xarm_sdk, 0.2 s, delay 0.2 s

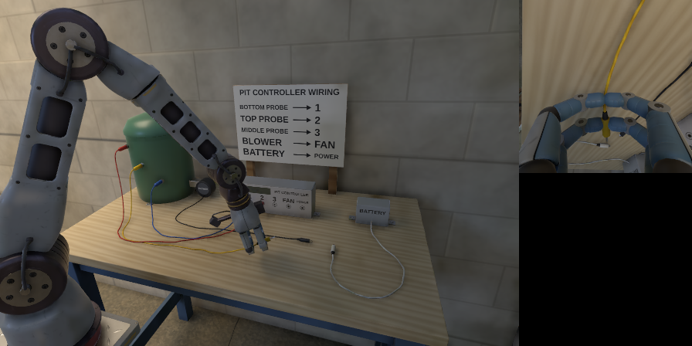R 659 -332 46, 20 -19 -96, 88 46 9, 0, tips 19 -7 130, 18 6 130, -18 10 129, -18 -11 129. Base. Camera -8 -601 556, 87 33 -38, 33 -94 -6
arm.set_servo_cartesian([659.2, -332.3, 46.1, 174.6, 15.2, 116.3])
arm.set_gripper_position(0)
arm.move_thumb(18.8, -7.2, 130.1)
arm.move_index(18.4, 5.9, 130.0)
arm.move_middle(-18.4, 10.2, 128.6)
arm.move_ring(-18.4, -10.6, 128.7)
base.move(0.0, 0.0, 0.0)

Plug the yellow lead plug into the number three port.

arm.set_servo_cartesian([728.4, -317.0, 58.1, 180.0, 20.8, 147.9])
arm.move_thumb(18.7, 7.8, 118.4)
arm.move_index(18.4, -18.8, 110.4)
arm.move_middle(-18.4, -12.5, 112.8)
arm.move_ring(-18.4, 11.5, 113.7)
